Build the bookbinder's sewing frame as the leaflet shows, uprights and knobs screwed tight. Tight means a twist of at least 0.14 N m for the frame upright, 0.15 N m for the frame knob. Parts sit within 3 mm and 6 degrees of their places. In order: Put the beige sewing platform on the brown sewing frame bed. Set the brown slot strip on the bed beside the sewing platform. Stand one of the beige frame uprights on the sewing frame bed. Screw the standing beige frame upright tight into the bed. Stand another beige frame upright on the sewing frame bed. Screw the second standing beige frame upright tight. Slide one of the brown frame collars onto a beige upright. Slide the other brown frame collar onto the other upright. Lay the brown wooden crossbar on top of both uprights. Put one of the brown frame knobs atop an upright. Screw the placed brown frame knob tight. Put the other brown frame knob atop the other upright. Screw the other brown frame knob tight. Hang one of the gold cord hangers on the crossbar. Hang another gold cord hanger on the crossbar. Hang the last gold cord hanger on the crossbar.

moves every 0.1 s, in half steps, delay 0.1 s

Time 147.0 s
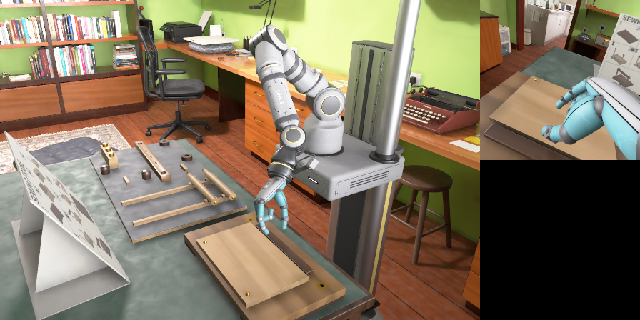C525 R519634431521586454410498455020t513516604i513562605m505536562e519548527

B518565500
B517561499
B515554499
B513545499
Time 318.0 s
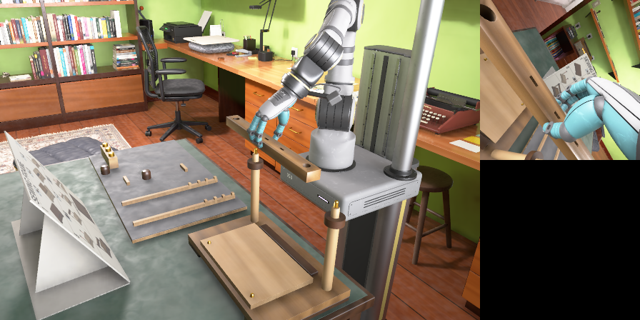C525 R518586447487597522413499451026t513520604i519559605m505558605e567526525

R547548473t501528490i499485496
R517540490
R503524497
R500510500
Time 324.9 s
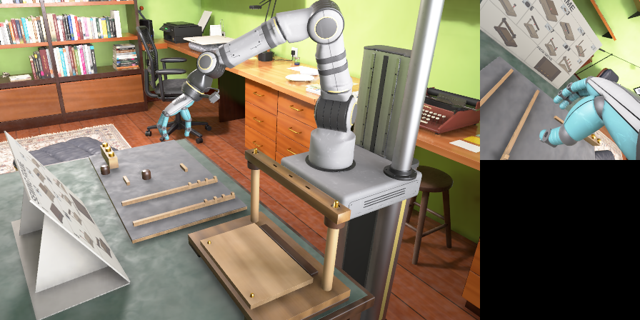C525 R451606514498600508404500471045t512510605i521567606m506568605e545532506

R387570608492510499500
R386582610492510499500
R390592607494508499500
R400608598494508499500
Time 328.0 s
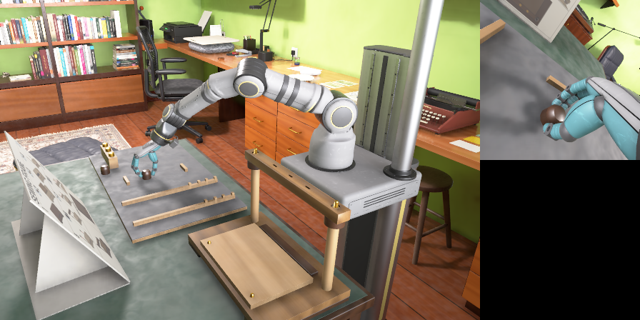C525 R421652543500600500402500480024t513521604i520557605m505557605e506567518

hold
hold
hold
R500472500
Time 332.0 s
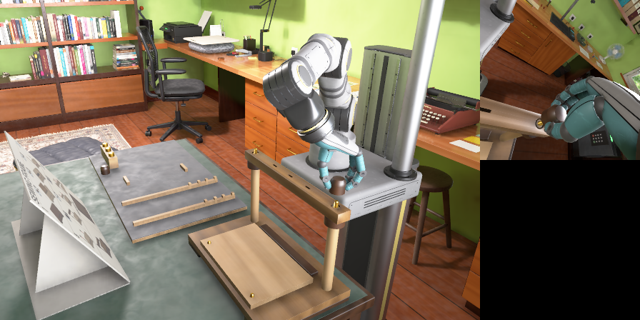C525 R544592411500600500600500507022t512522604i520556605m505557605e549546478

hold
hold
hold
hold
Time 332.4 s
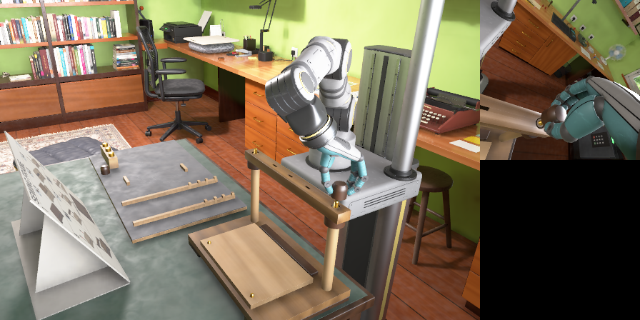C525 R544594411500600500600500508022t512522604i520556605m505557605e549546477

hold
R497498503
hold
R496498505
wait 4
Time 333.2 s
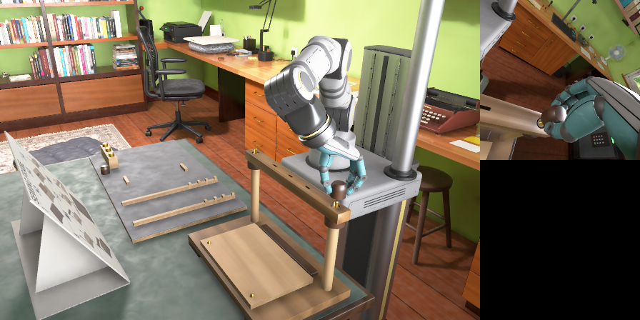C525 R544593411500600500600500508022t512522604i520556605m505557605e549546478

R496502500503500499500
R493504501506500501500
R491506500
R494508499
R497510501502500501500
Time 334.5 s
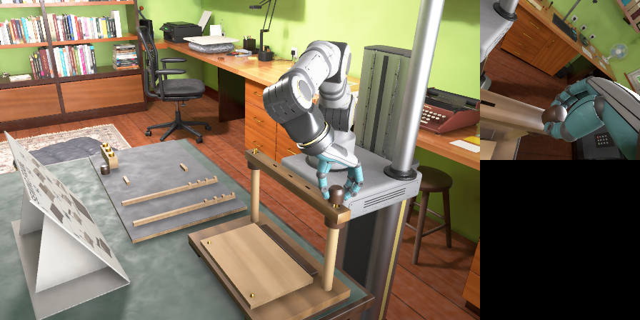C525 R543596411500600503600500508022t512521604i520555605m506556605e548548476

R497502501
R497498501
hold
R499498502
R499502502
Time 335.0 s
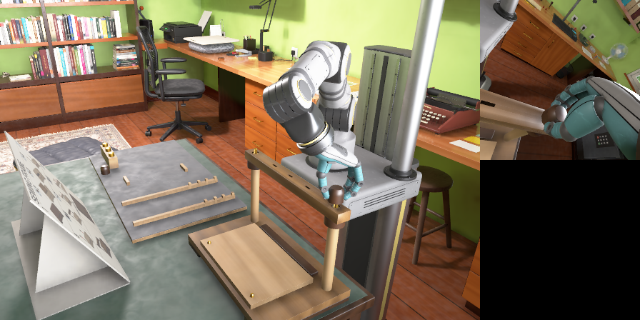C525 R543596411500600503600500508022t512522604i520555605m506556605e548548476

R499504502
R499506502t502515496m499494498
R499510502
R497512501
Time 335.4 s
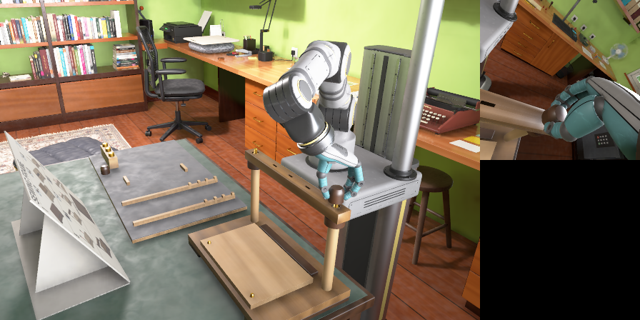C525 R543596411500600503600500508022t512522604i520555605m506556605e548548476

R497514501
hold
hold
hold
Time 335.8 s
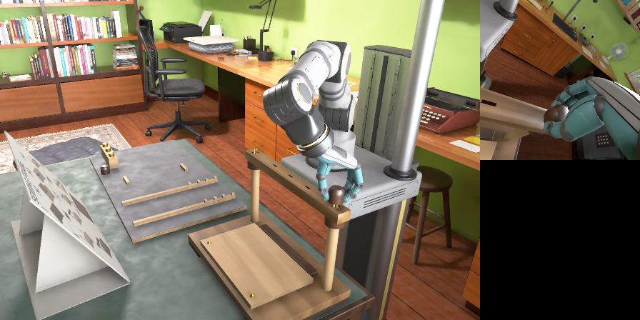C525 R543597411500600503600500508021t513522604i520554605m506556605e548548476

R498502499
R500498500
hold
R504498502
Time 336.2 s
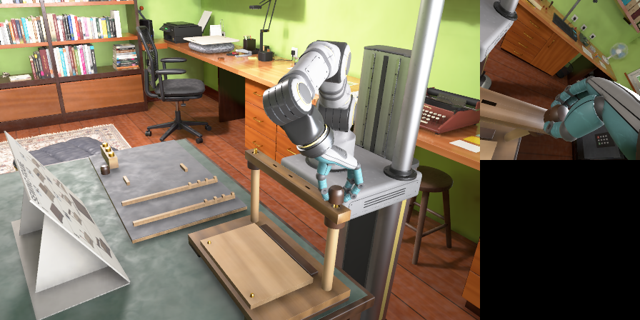C525 R543597411500600503600500508021t513522604i520554605m506556605e548548476

R503502503
R501504503
R498506504
R497508501
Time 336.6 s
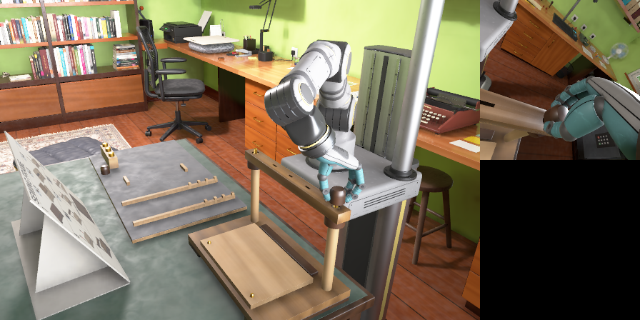C525 R544598411500600503600500508021t513522604i520555605m506557605e548548476

R497508501
R499508502
hold
hold
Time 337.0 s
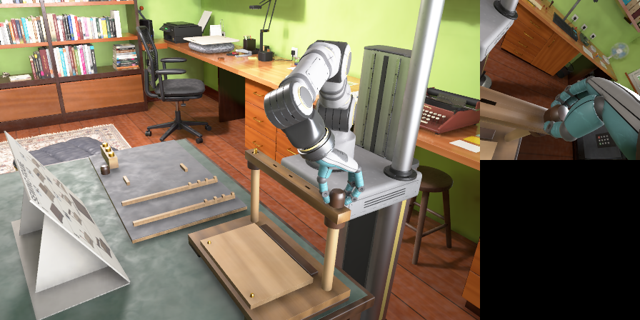C525 R544599411500600503600500508021t513522604i520555605m506557605e548548476

hold
hold
R500502500504544502500
R500502500507588505500
R502502501507626503500
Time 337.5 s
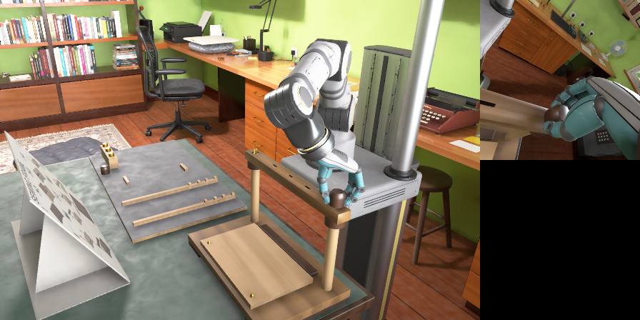C525 R544599411499600505600501492021t513522604i520555605m506557605e549545479

R502500501505642502500e549422592
R500500500503648499500
R498500499501650498500
R498502499498650499500
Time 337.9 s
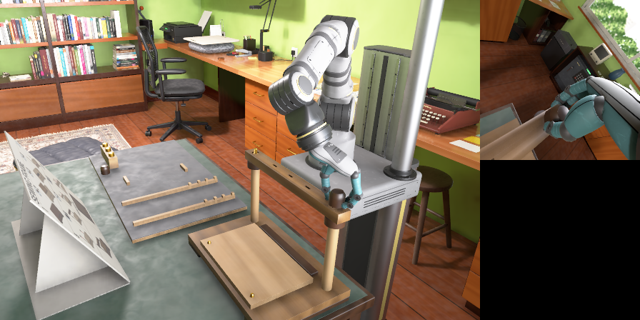C525 R544599411502600507567504426021t513522604i520554605m506557605e557533493

R498502499498648499500
R496502498498638499500
R496500498498626499500
R496500498498616499500
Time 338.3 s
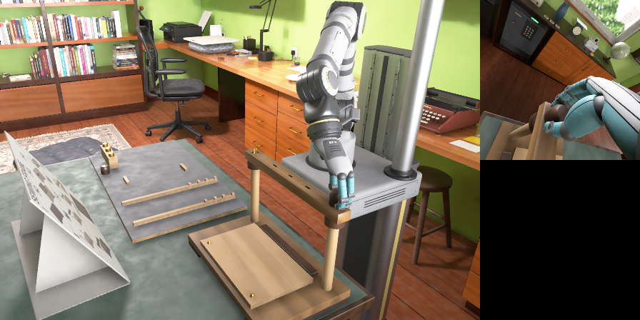C525 R544599410507600505499505400021t513522604i520554605m506557605e563528505

R497500497498612499500
R497502497497610501500
R497502497497618501500
R495500498497628501500
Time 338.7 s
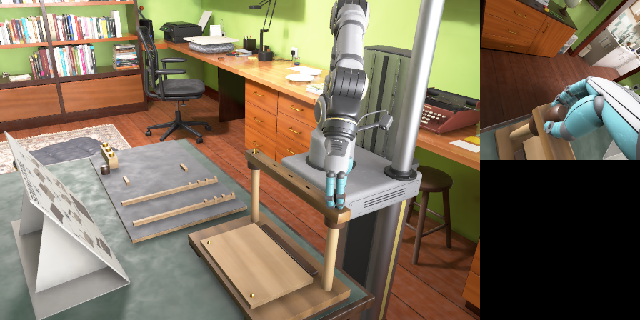C525 R544599410509600500444505418021t512522604i520554605m506557605e566528507

R495500498497640501500
R492500499498648504500e549530417
R492500499500650504500e554544401
R493500501500650504500e553558390
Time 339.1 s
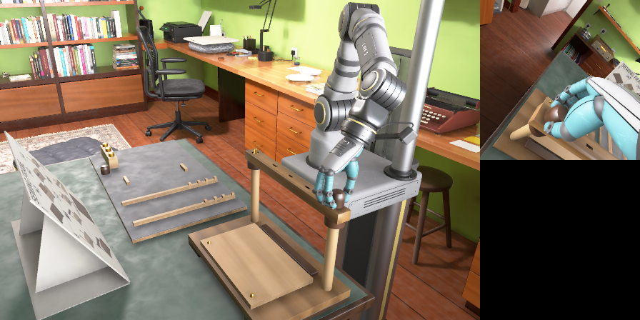C525 R544599410506600494403505478021t512522604i520554605m506557605e572531497

R493500501501650503500
R494500504501650503500t501514496i499496499
R494502504502622501500t501507498i499498499m500497499
Rt501500500i500501500m500501500
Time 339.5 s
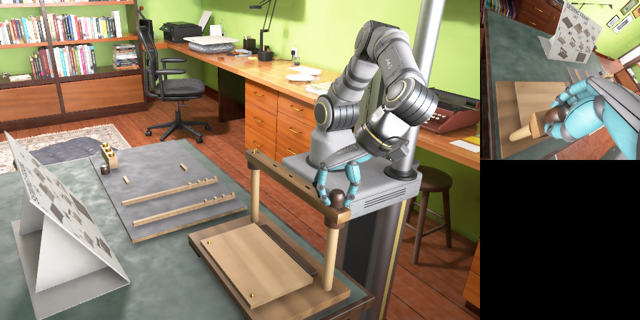C525 R543599410501600492411504545021t511521604i520554605m505557605e576539484

R497500503500508500500t501499500
R497500501500442500500t501499500i500502500m500502500
R500496500502392501500t501499500i500503500m500502500
R502496501502364501500t500497500i500504500m500504500
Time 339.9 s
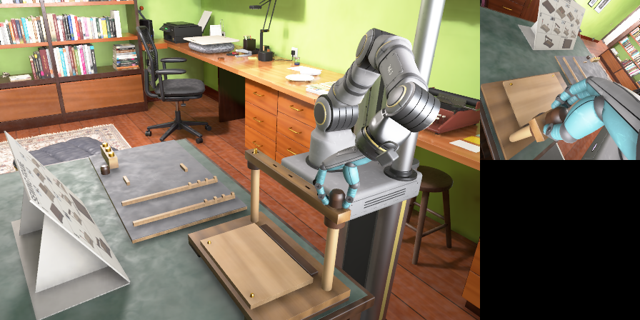C525 R543600410501600492410504543026t512518604i520556604m506559605e576540482

R504496502504354502500t500496500i500506501m500504500
R504496502501350503500t500496500i500506501
R504496502501348503500t500498500
R504496502500348504500t501500500m500501500
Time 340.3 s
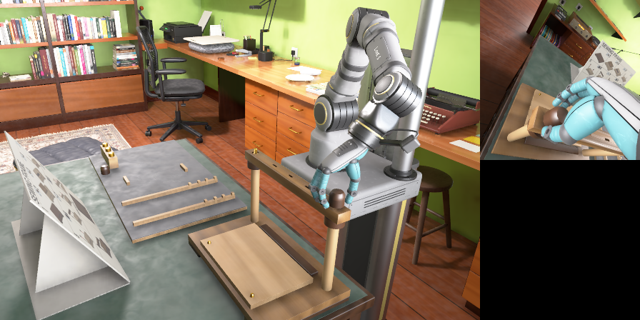C525 R543599410505600496403504477035t512515604i520562605m506562605e573532494

R503496503498356504500t500501500
R500496504498370504500
R498496504497382503500
R495496502497390503500
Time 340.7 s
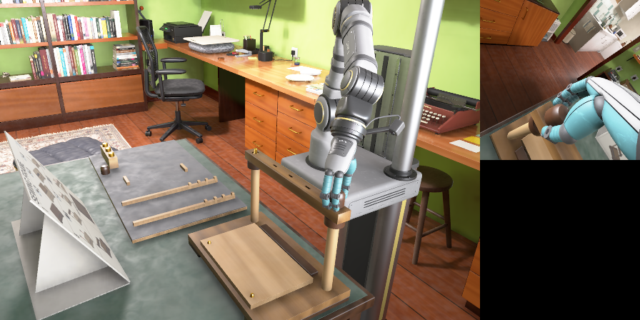C525 R544599410505600501445504416035t513515604i520563605m506563605e567528507

R493494501497394503500
R493494501497392501500
R496494500497380501500
R496494498496366500500
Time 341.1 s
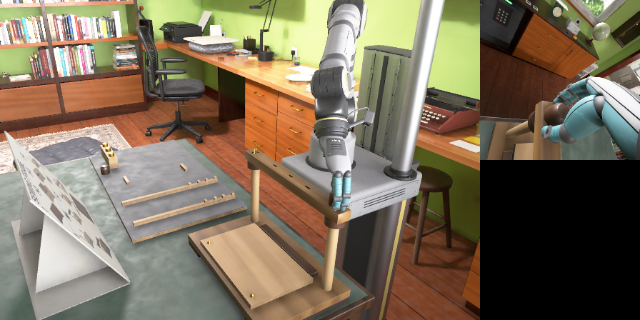C525 R544599411502600503499503400035t512515604i520563605m506563605e564528507

R497494497495356498500
R497494497495350498500e456544400
R496494498495348496500
R497496501497348497500
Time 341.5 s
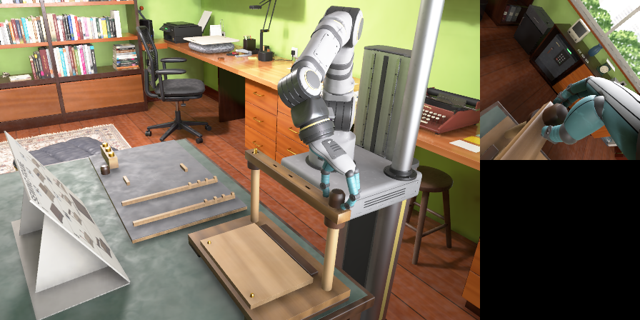C525 R544598410499600502574502433035t512515604i520563605m506563605e557533493

R497498501497348497500
R495498502499356497500t500503500i500497500m500498500
R495498502499390497500t500505500i500495500m500496500
R495498502499432497500t500505500i500495500m500496500
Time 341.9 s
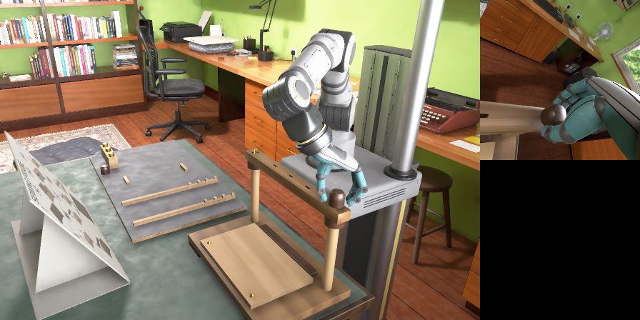C525 R543598410499600500600501503031t512517605i520560605m506561605e550546477

Rt500505500i500495500m500496500
Rt500502500i500499500
Rt500503499i500497499m500499500
Rt501509498i500494499m500497499
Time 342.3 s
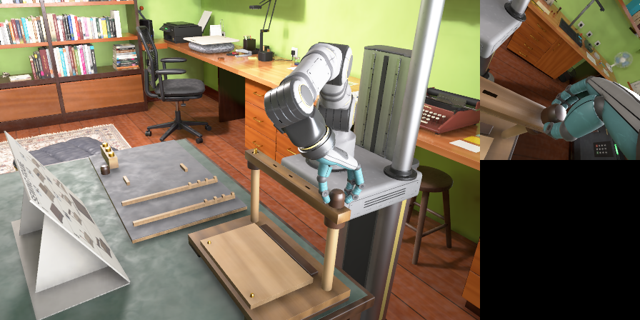C525 R543598410500600500599500517025t513521604i520559606m505559605e549549475

Rt501514496i499491498m500494498
Rm500493497
R499498502500506500500t501514496i499490497m499491497
R499498502500544500500
R499498502500588500500t501509498i499493498m500494499
R497498503500626500500m500495499e540416587
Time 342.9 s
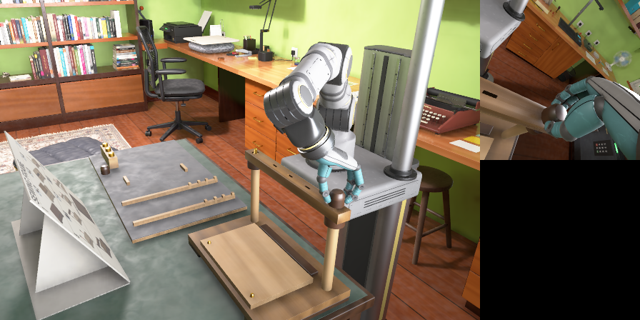C525 R543598410500600500600500507022t513523604i521557605m505558605e549545478

R498498504500644500500
R497498503498650499500t501511497
R497498503498652499500t501513497i499492499m500494498
R497498503498652499500t501515496i499492498
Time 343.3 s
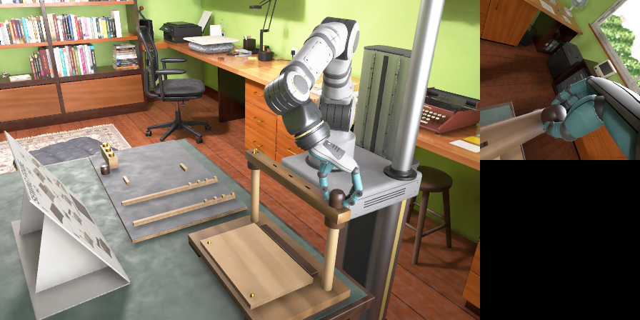C525 R543598410499600500584501446023t513522604i520557605m505557605e555535490

R496498505498648499500t501516496i498491498m500493498
R498498504498636499500
R498498504496622498500t502515496
R499498502496610498500
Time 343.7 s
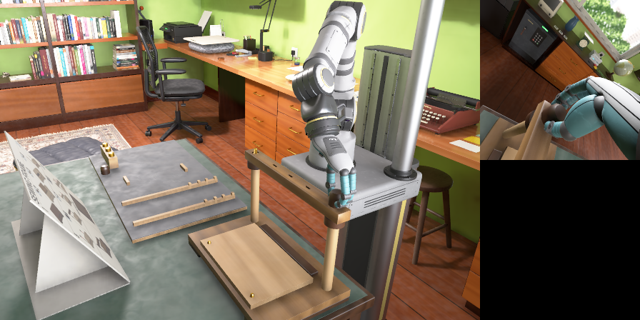C525 R543598411500600502513502401022t512523604i520558606m505558605e563528507

R500498500498604499500t502512497i499491498
R500498500498602499500t501511497i499492498m500493498
R498498499499606502500
R498498499499620502500t501510497m500494498
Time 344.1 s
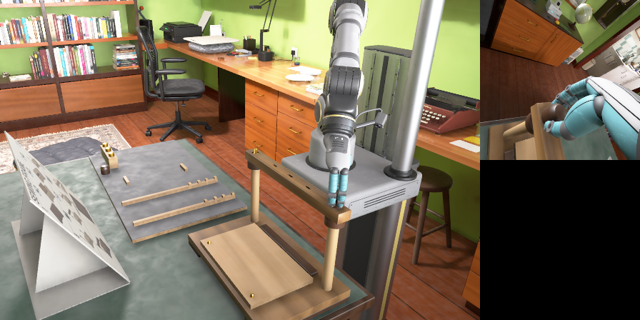C525 R544598411502600501464501407022t513523604i520558606m505558605e565527510

R496498498501634503500
R496498498500646504500e546528411
R496498498500650504500t502511497
R498496499500652504500t502514496i499492498m499493498
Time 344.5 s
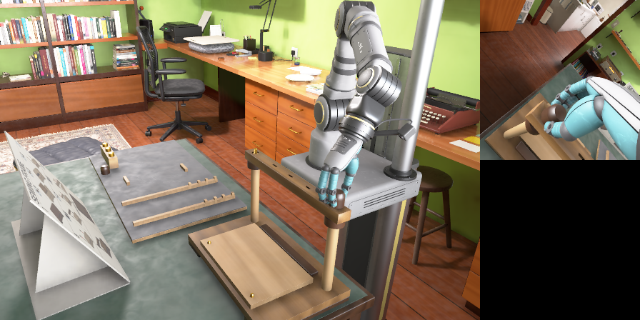C525 R544598411502600500410502457023t512522604i520557605m506557605e571530498

R498498499501654503500t503515496
R497498501502654501500t503516496
R497498501504642502500t502511497i499495498m500495498
R497498501504602500500t500503500i500499500m500499500
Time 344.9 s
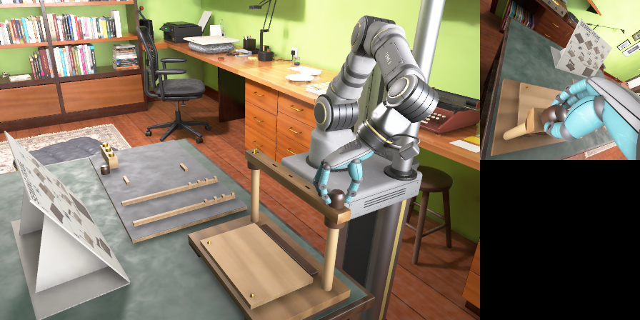C525 R544598410501600498407502536022t512522604i520556605m505557605e575542480

R497498501504546500500t500499500i500501500m500501500
R499498502502474501500t500499500i500502500m500501500
R499498502502414501500t501498500i500502500m500502500
R500498504500376500500t501498500i500503500m500503500
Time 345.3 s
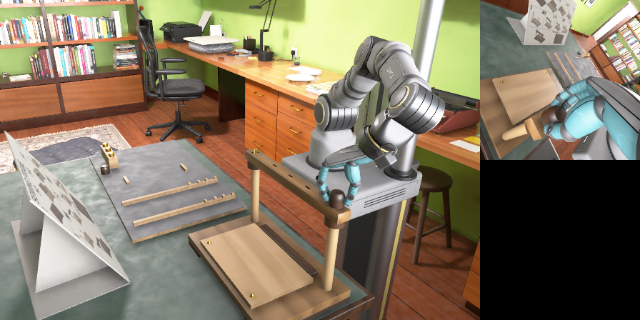C525 R543598410500600499417501556026t511520605i521558605m505559605e575543478

R500498504500358500500t501495500i500506500m500504500
R500500504500350500500i500505500
R501500503499348502500m501502500
R501500503499348502500t500499500
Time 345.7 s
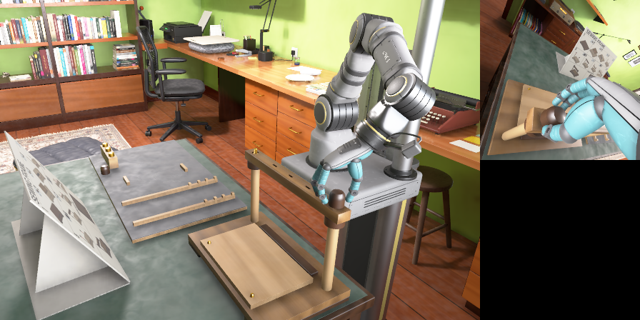C525 R543598410501600500400501497034t512516605i521563605m505562605e574534491

R499498502499352502500
R498498504499364502500
R497496503497378501500i499500500
R495496502497390501500
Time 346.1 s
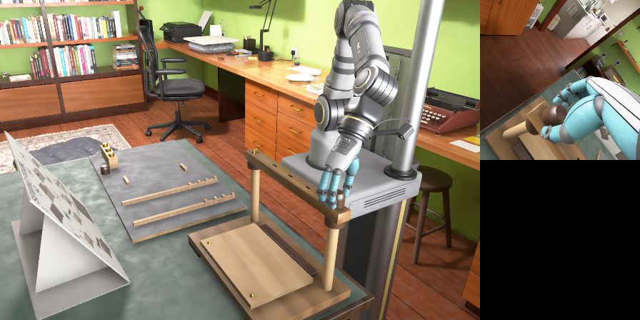C525 R544599411501600501438502421036t513515605i521564605m506563605e566527508

R491496500497396501500
R492496499497398501500
R492496499497392501500
R495496496496378498500
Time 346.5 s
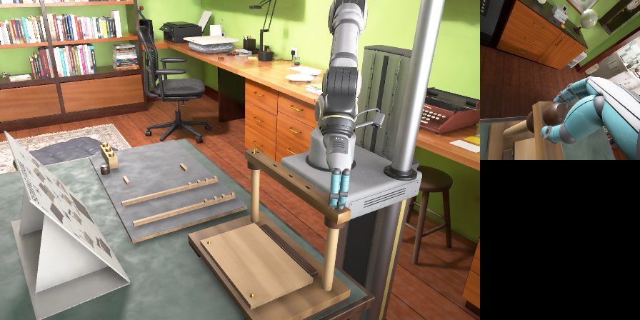C525 R544599411500600502490502401036t513515605i520564605m506563605e564527508

R497496497496364498500
R498496495497354497500e463536405
R497496497497350497500
R497498497499348497500
